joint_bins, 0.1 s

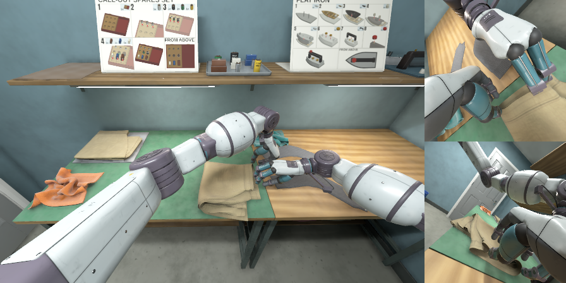R joints 69 60 -57 92 141 -55 -93, 673 -218 844, 11 56 -82, 5 82 57, 23, tips 21 36 153, 30 79 154, 6 80 154. L joints 96 -4 -71 59 63 -81 -40, 793 -225 845, 17 39 -91, 5 91 40, 22, tips 21 -37 153, 30 -79 155, 6 -79 154. Torso joints 434. Base. Head 0 37. Camera 224 0 1402, 80 0 -60, 0 -100 0

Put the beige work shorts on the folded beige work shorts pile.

131 131 126 131 124 129 133 48 128 128 128 128 128 128 128 128 128 128 130 127 132 130 132 130 48 128 128 128 128 128 128 128 128 128 129 128 128 128 128 128
